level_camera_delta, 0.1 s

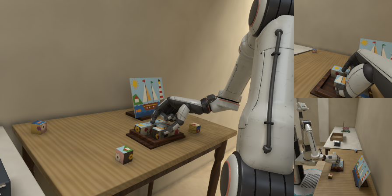R 86 288 804, -59 79 -15, -65 -36 67, 30, tips 21 31 176, 22 102 178, 9 62 105, -14 57 94, -30 56 84. Base. Camera 349, 2 21 98, 99 -11 0

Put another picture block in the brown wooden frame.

R489501511500500500499t500500500i500500500m500500500r500501499l500500500 B500500500
